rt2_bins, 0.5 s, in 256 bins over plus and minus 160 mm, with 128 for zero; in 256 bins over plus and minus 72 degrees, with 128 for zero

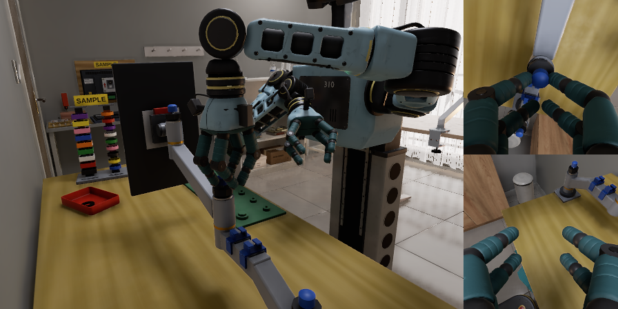R 310 174 986, 37 75 -56, 90 -44 0, 48, tips 19 -32 131, 19 32 131, -19 32 131, -19 -32 131. L 566 242 1004, 0 0 -100, -97 -25 0, 15, tips 18 15 131, 19 -16 131, -19 -9 129, -19 9 129. Base. Camera 794 665 1180, -47 -84 -27, -87 49 -4

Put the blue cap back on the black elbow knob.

0 128 128 128 128 128 128 144 128 128 128 128 128 128 128 128 128 128 128 128 128 128 128 128 128 128 201 128 135 129 128 118 129 128 124 128 128 131 128 128 128 128
